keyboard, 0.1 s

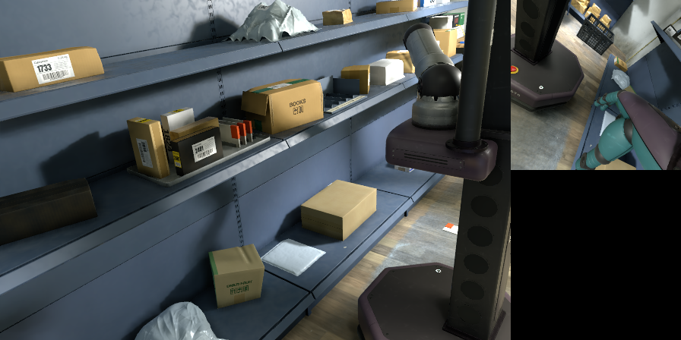R 613 640 1507, -2 100 2, -72 0 -70, 95, tips 15 -8 124, 24 102 125, 7 102 125, -9 40 66, -21 39 60. Base. Camera 1258, -4 39 92, 99 10 0

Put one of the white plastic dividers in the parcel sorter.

> a1 r1 s1 x1 B 0 -4 0.0
